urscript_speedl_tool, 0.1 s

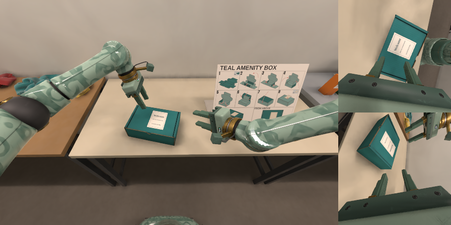R 113 388 310, -62 45 65, -30 -89 34, 40. L -109 390 407, 30 95 -6, -4 -5 -100, 53. Base. Head 0 49. Camera 1335, 0 75 66, 100 0 0

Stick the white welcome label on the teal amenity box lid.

speedl(in_tool([0.000, 0.000, 0.000, 0.00, 0.00, 0.00]), a=5) # right
rq_move(162) # right
speedl(in_tool([-0.231, -0.001, -0.169, 0.01, 0.11, -0.43]), a=5) # left
rq_move(93) # left
set_base([0.000, 0.000, 0.00])
set_head([0.00, 0.00])
